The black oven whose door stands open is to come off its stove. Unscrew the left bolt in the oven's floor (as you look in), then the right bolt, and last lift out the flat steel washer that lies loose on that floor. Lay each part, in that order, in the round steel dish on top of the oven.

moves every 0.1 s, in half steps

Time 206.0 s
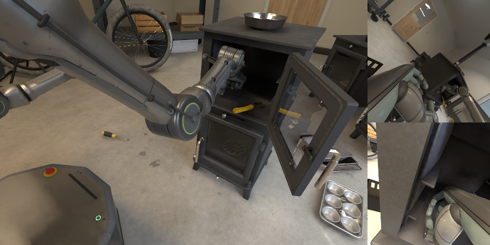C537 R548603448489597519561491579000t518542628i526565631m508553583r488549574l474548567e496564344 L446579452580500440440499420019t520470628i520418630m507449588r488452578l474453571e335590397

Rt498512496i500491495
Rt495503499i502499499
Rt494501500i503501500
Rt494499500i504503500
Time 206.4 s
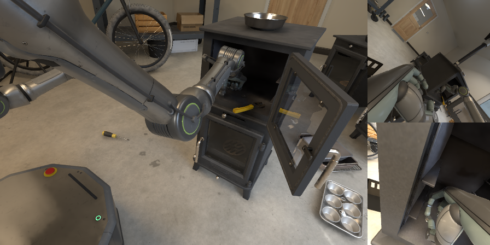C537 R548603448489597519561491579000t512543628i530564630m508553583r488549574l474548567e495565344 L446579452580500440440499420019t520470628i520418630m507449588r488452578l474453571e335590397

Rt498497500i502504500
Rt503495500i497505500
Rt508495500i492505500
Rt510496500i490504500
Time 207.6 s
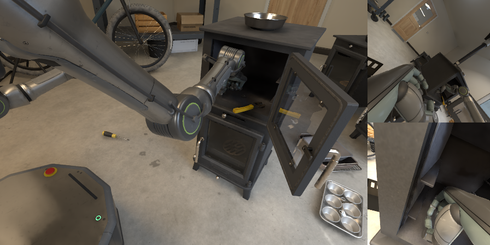C537 R548603448489597519561491579002t520541628i523568631m508553583r488549574l474548567e496564344 L446579452580500440440499420019t520470628i520418630m507449588r488452578l474453571e335590397

Rt497511496i503490495
hold
Rt499511496i501490495
Rt500511496
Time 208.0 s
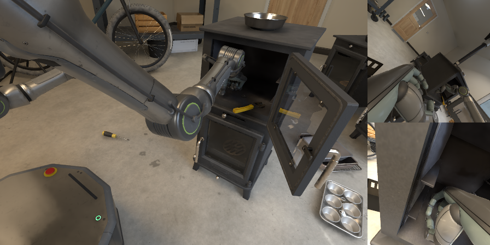C537 R548603448489597519561491579000t516543628i527566630m508553583r488549574l474548567e496564344 L446579452580500440440499420019t520470628i520418630m507449588r488452578l474453571e335590397

Ri499490495
Rt495501499i503499499
Rt494499499i505502499
Rt495498500
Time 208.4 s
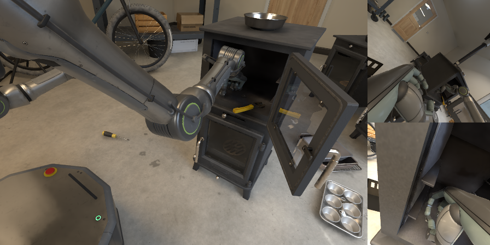C537 R548604448489597519561491579000t511543627i531564629m508553583r488549574l474548567e496564344 L446579452580500440440499420019t520470628i520418630m507449588r488452578l474453571e335590397

Rt500496500i499505500
Rt506495500i493505500
Rt510495500i490505500
Rt510497500i492502500
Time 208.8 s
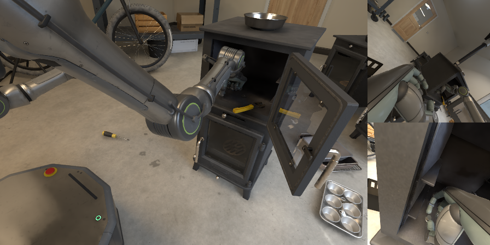C537 R548604448489597519561492579006t516538627i526571630m508553583r488549574l474548567e496564344 L446579452580500440440499420019t520470628i520418630m507449588r488452578l474453571e335590397

Rt506502500i496497500
Rt503507499i500492499
Rt501511497i502489497
Rt499509497i502490496
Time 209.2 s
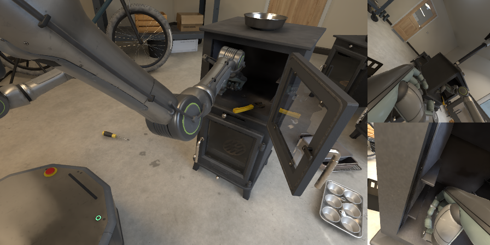C537 R548604448489597519561491579002t522541628i523568630m508553583r488549574l474548567e496564344 L446579452580500440440499420019t520470628i520418630m507449588r488452578l474453571e335590397

Rt498509497
hold
Rt497509496i502490495
Rt497510496
Rt497511496i502490495
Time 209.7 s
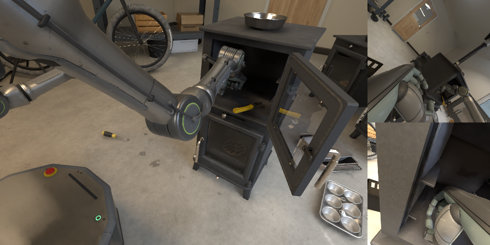C537 R548603448489597519561491579000t519542628i525567630m508553583r488549574l474548567e496564344 L446579452580500440440499420019t520470628i520418630m507449588r488452578l474453571e335590397

Rt498511496i502490495
Rt498511496
Rt499512496
Rt495503500i501500500
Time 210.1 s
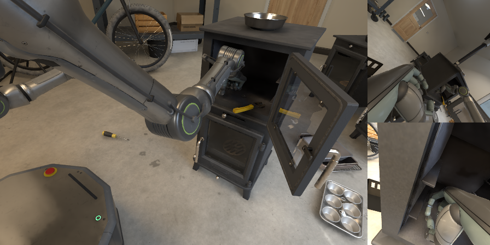C537 R547603448489597519561491579000t515543628i529564630m508553583r488549574l474548567e495565344 L446579452580500440440499420019t520470628i520418630m507449588r488452578l474453571e335590397

Rt494500500i503502500
Rt494498500i504503500
Rt498497500i501505500
Rt504495500i496505500
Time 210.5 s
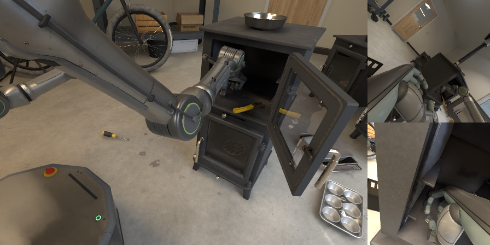C537 R548604448489597519561491579000t510542627i532568630m508553583r488549574l474548567e496564344 L446579452580500440440499420019t520470628i520418630m507449588r488452578l474453571e335590397

Rt509495500i491505500
Rt511496500i491503500
Rt507499500i494500500
Rt503505499i498494498
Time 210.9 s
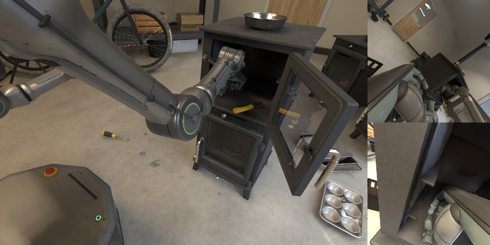C537 R548604448489597519561492579006t521538627i522571630m508553583r488549574l474548567e496564344 L446579452580500440440499420019t520470628i520418630m507449588r488452578l474453571e335590397

Rt501510498i501490497
Rt501511497i502489497
Rt499509498
Ri502491496
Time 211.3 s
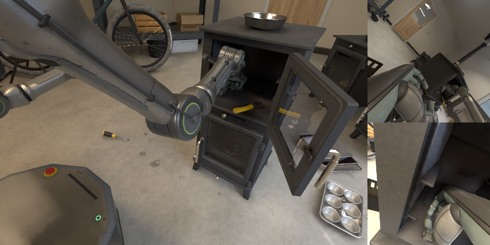C537 R548603448489597519561491579002t521541629i522567631m508553583r488549574l474548567e496564344 L446579452580500440440499420019t520470628i520418630m507449588r488452578l474453571e335590397

Rt498510496i502491495
Rt498510495i502491495
Rt498511496i502490496
Ri502490496
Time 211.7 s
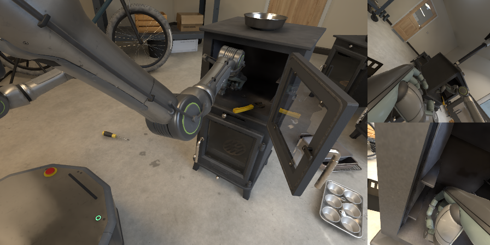C537 R548603448489597519561491579000t517542628i525566631m508553583r488549574l474548567e496564344 L446579452580500440440499420019t520470628i520418630m507449588r488452578l474453571e335590397

Rt499511497i502490496
Rt499511496
Ri499491495
Rt495501499i503501499
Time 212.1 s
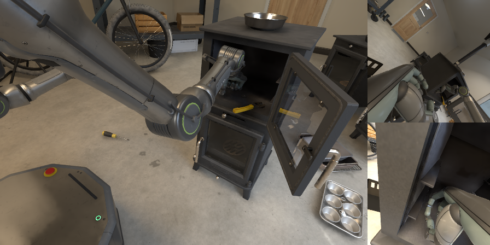C537 R548603448489597519561491579000t515543629i530564631m508553583r488549574l474548567e496564344 L446579452580500440440499420019t520470628i520418630m507449588r488452578l474453571e335590397

Rt494499499i504503499
Rt495498500i502504500
Rt501495500i498505500
Rt507495500i493505500
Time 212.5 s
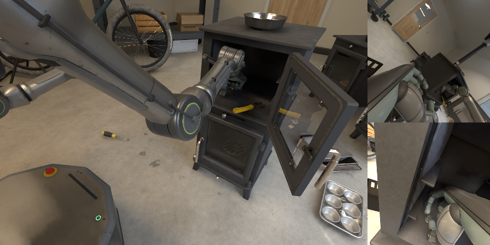C537 R548604448489597519561491579002t511541627i530569630m508553583r488549574l474548567e496564344 L446579452580500440440499420019t520470628i520418630m507449588r488452578l474453571e335590397

Rt510495501i490504500
Rt509498500i493501500
Rt505503499i497496499
Rt502508498i500491498
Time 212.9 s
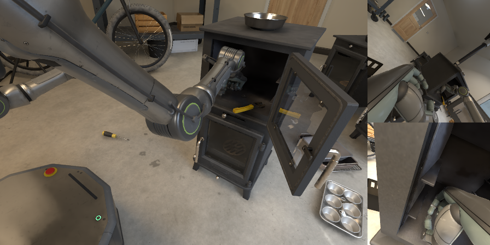C537 R548604448489597519561492579004t521539627i522569629m508553583r488549574l474548567e496564344 L446579452580500440440499420019t520470628i520418630m507449588r488452578l474453571e335590397

Rt501511497i501489497
Rt499509498
Rt499509497i502491496
Rt498509496
Rt498510496i503490495
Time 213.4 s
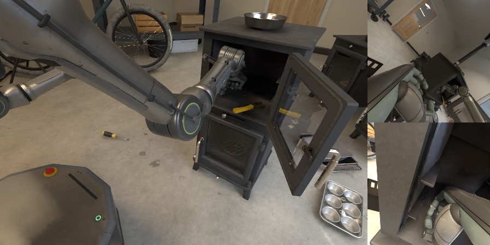C537 R548603448489597519561491579002t521541628i522568631m508553583r488549574l474548567e496564344 L446579452580500440440499420019t520470628i520418630m507449588r488452578l474453571e335590397

Rt497510496i503490495
Rt497511496
Rt497511496i501489495
Rt499512497i501489495
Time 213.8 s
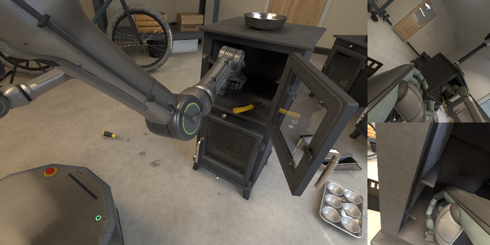C537 R548603448489597519561491579000t516542628i526567631m508553583r488549574l474548567e496564344 L446579452580500440440499420019t520470628i520418630m507449588r488452578l474453571e335590397

Rt500511497
Rt497501500i503499499
Rt495498500i503504500
Rt495497500i504506500
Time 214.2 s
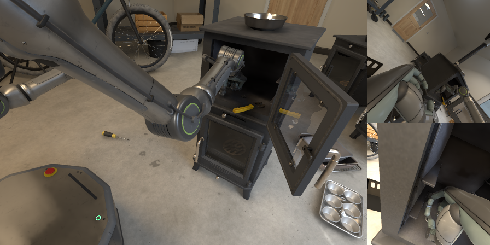C537 R548603448489597519561491579000t512543628i531563630m508553583r488549574l474548567e495565344 L446579452580500440440499420019t520470628i520418630m507449588r488452578l474453571e335590397

Rt499496500i500506500
Rt505495500i495505500
Rt510495500i491504500
Rt510496500i491503500
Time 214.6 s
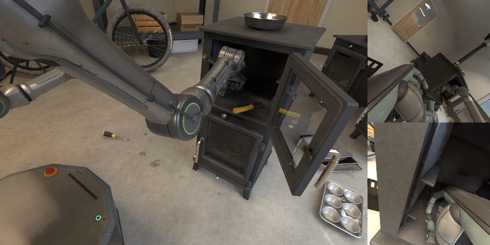C537 R548604448489597519561492579005t516539627i527570630m508553583r488549574l474548567e496564344 L446579452580500440440499420019t520470628i520418630m507449588r488452578l474453571e335590397

Rt506501500i494499500
Rt503506499i499493498
Rt501511498i501489497
Rt499511497i502490496
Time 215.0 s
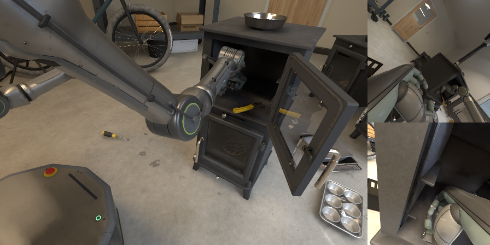C537 R548604448489597519561491579001t522541627i522568630m508553583r488549574l474548567e496564344 L446579452580500440440499420019t520470628i520418630m507449588r488452578l474453571e335590397

hold
Rt498509497i502491496
hold
Rt498509496i503490495
Rt497510496i503490495
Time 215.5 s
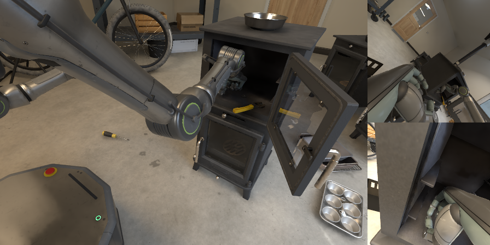C537 R548603448489597519561491579000t520542628i524567630m508553583r488549574l474548567e496564344 L446579452580500440440499420019t520470628i520418630m507449588r488452578l474453571e335590397

hold
Rt497511497i500490496
Ri500490496
Rt500510497i500492496
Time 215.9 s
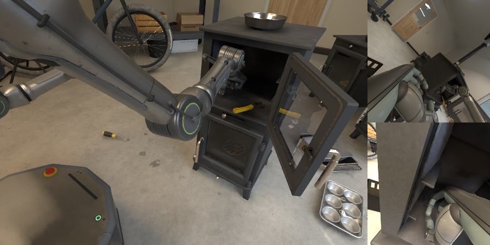C537 R548603448489597519561491579000t515542629i528564631m508553583r488549574l474548567e496564344 L446579452580500440440499420019t520470628i520418630m507449588r488452578l474453571e335590397

Rt499506497i501496497
Rt495501499i502502499
Rt494499499i504504500
Rt496497500i501505501
